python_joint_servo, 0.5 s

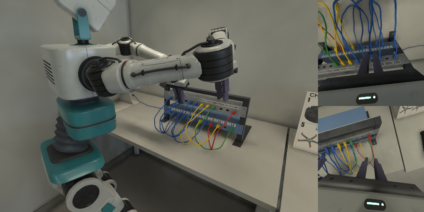R joints 110 58 -96 95 -89 90 -134, 534 -343 279, 25 -5 -97, -17 -99 0, 23. L joints 104 -11 -107 73 -101 81 101, 538 -86 188, 48 14 -87, -26 96 1, 13. Torso joints 339. Base. Camera -152 -754 530, 58 73 -36, 78 -62 0
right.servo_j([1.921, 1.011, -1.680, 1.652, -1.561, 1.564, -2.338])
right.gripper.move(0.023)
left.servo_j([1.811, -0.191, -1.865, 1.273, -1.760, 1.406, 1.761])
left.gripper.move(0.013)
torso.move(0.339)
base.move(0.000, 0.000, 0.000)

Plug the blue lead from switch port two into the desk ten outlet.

left.servo_j([1.788, -0.179, -1.880, 1.239, -1.778, 1.373, 1.726])
left.gripper.move(0.000)
